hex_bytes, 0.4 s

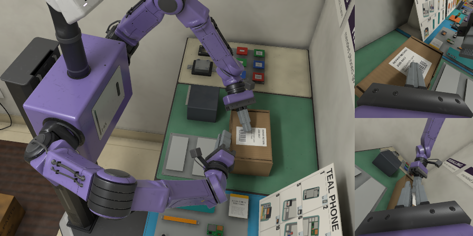R 144 951 703, 25 9 96, 49 -87 -5, 14. L 232 1005 780, 27 58 -77, -95 0 -33, 0. Base. Camera 1107, 0 77 63, 100 0 0

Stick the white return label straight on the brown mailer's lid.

800800800800800800D9A89F61F8AD800800800FF6800800800
